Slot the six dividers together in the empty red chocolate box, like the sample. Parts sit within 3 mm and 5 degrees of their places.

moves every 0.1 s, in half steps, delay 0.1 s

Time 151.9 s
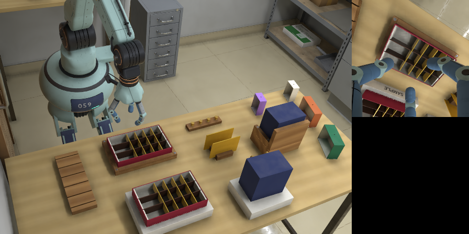C543 R481728485500600500591500541059t500463646i532518646m468519646e440628553

hold
hold
hold
hold
hold
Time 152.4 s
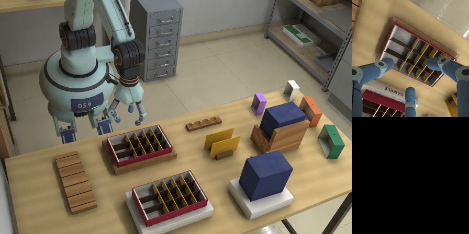C543 R481728485500600500591500541059t500463646i532518646m468519646e440628553

done
